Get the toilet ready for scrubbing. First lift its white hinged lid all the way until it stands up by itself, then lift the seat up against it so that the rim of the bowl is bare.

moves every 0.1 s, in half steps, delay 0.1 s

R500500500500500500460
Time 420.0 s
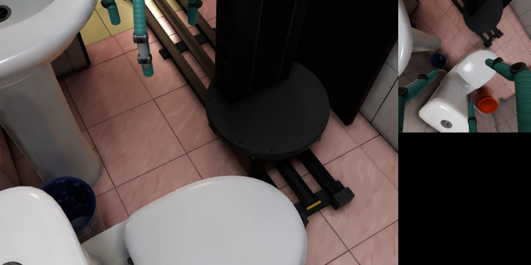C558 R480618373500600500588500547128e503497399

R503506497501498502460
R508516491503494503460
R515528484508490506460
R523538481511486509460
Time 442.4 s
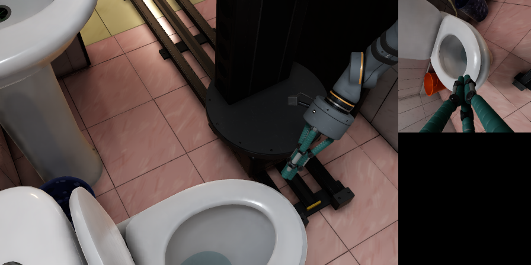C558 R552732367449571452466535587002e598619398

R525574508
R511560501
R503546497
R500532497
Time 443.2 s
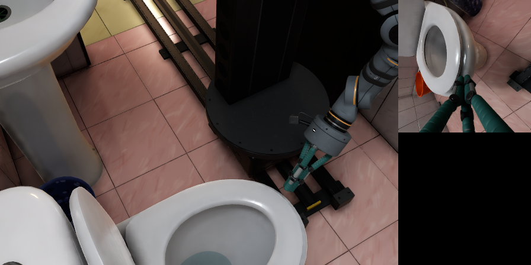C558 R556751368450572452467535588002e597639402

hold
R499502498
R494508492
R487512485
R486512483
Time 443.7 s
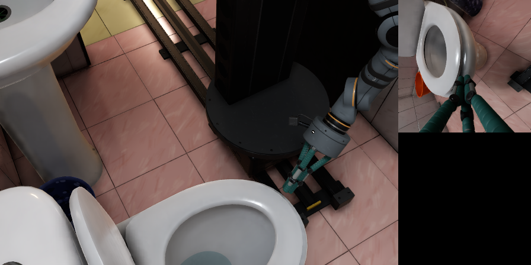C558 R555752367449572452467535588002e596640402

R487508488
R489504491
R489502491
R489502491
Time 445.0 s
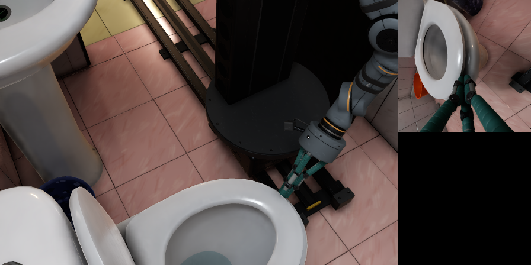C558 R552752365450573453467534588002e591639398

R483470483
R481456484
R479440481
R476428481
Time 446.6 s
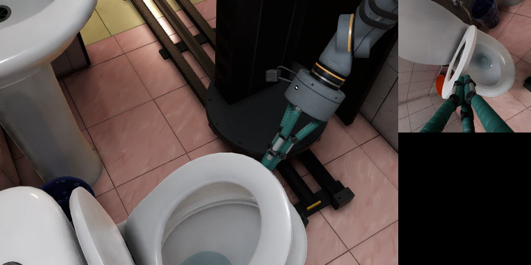C558 R531689354451573452466535587002e573577381

R424438454
R423442453500500500500
R419448451e399446508
R416452448
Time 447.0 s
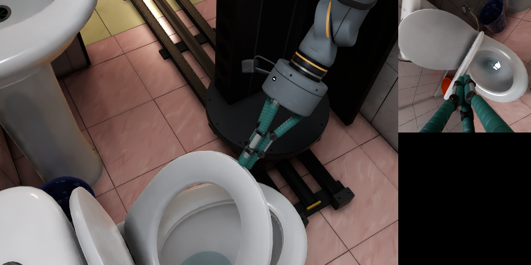C558 R517674346451573453466534588002e554561379

R412458446
R412466446
R411472445
R408478444
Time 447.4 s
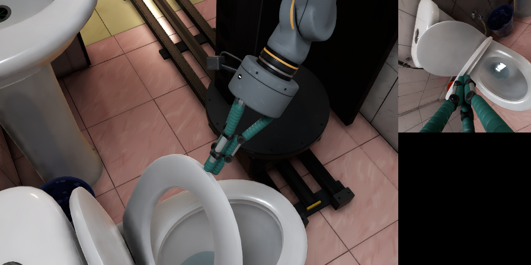C558 R500662338450572452467535588002e536551382

R407486443
R409492443
R411500445503496497500
R414506445
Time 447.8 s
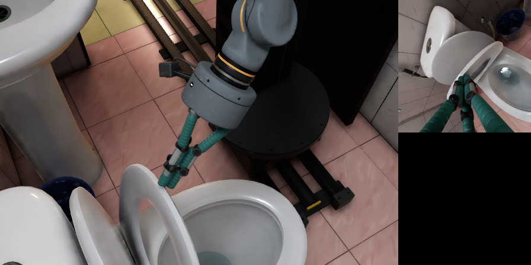C558 R481654328449572452467535588002e521547384

R429514453
R448518463
R463520471
R472516479
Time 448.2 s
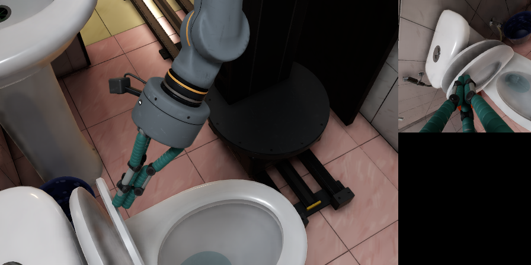C558 R465653319450572452466535588002e511549383

R480506486
R488498492
R489498493
R485498492
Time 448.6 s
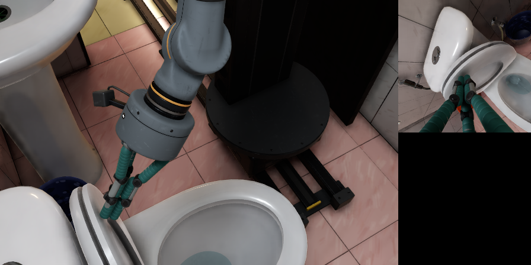C558 R461655316451574453466534588002e508552381

hold
hold
R496496498
R510490505497502500540
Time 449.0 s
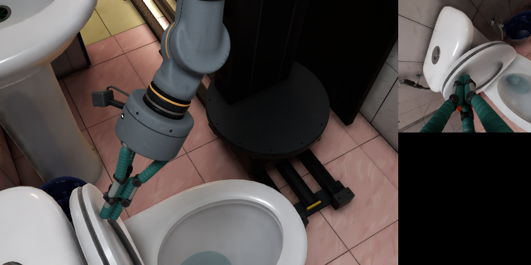C558 R461655316452574453466533588002e507552381

R527480516497502500540
R547476531500500500540
R561466537501500502540
R565460542501500502540
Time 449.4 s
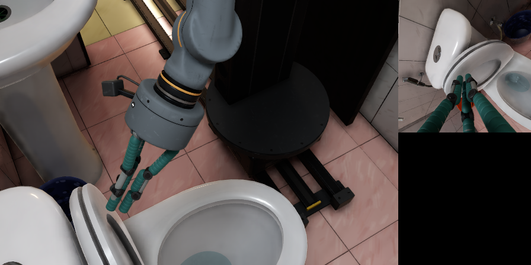C558 R466652319451573452466535588013e511547384

R563458543500500500540
R558460540500500500540
R547468534502500499540
R538476526502502499540
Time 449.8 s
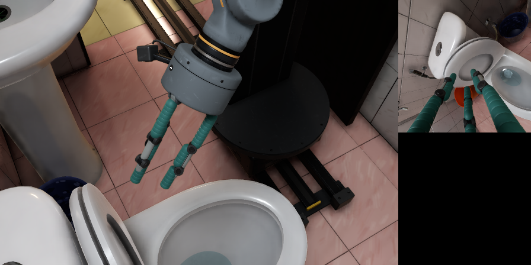C558 R479643328451573452466535587049e520537391

R527482519500502500540
R520486514501500502540
R511492509503500500540
R504498502502500499540
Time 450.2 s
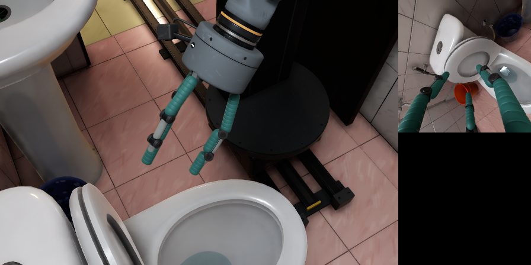C558 R486638333451573452466535587085e524532395

R500500497500500500534
R499500498
hold
hold
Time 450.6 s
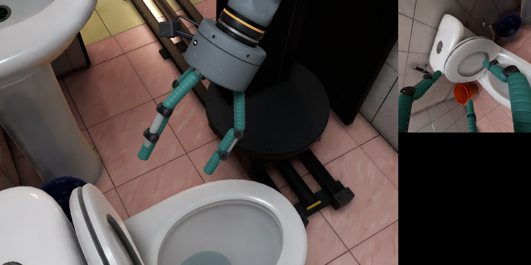C558 R486638333451573453466534588120e525531395

hold
hold
hold
hold
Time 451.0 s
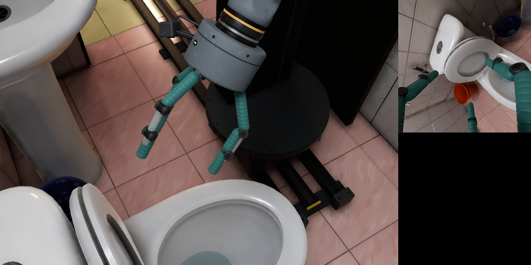C558 R486638333451573453466534588128e525531395

hold
hold
hold
hold
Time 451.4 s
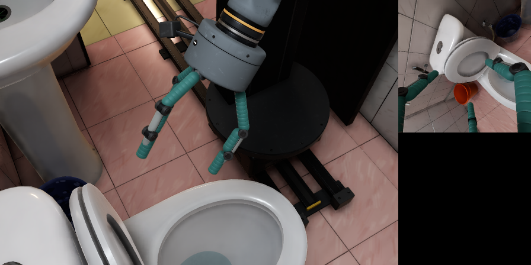C558 R486638333451573453466534588128e525531395

done
